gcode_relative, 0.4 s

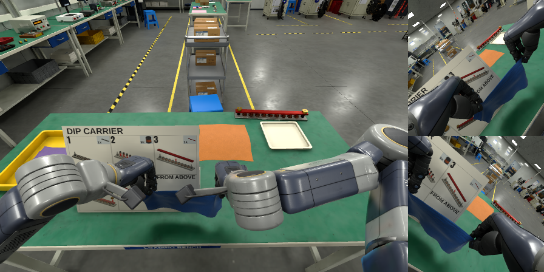R 365 -47 178, 6 2 -100, 100 5 6, 0, tips 16 37 126, 24 52 126, 4 50 127, -12 46 121, -28 49 110. L 361 141 196, 4 -10 -99, -95 31 -7, 0, tips 15 -40 125, 22 -52 126, 4 -50 126, -13 -47 121, -27 -49 110. Base. Head 0 43. Camera 116 0 613, 73 0 -68, 0 -100 0

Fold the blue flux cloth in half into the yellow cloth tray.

T1 G91 G1 X0.0 Y0.4 Z0.0
T2 G91 G1 X0.0 Y0.4 Z-0.1
M100 (base) -2.3 116.7 -0.1
